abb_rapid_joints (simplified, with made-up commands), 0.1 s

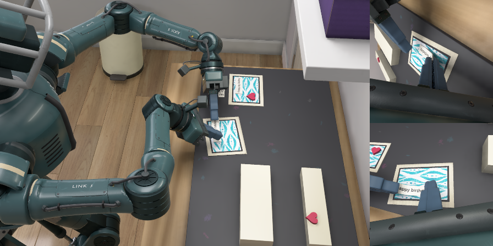R joints 93 4 -98 97 -138 74 87, 520 112 908, 73 21 -64, 29 -96 1, 0. L joints 83 57 -86 86 -50 65 -157, 517 195 900, 5 -74 -67, -5 67 -74, 2. Torso joints 296. Base. Camera 440 -876 1898, 0 72 -69, 100 0 -1
T_ROB_R: MoveAbsJ [93.2,3.8,-98.3,96.7,-138.4,74.1,86.9], v10, fine, tool0;
T_ROB_R: g_MoveTo 0.0;
T_ROB_L: MoveAbsJ [83.1,56.7,-85.6,86.0,-50.5,65.1,-157.2], v10, fine, tool0;
T_ROB_L: g_MoveTo 1.7;
Set_torso [295.8];
Set_base [0.0,0.0,0.0];

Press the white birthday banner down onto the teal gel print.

T_ROB_R: MoveAbsJ [91.3,0.5,-99.2,93.5,-140.1,73.8,87.8], v200, fine, tool0;
T_ROB_L: MoveAbsJ [82.7,56.8,-85.6,86.0,-50.6,64.9,-157.4], v40, fine, tool0;
T_ROB_L: g_MoveTo 0.2;
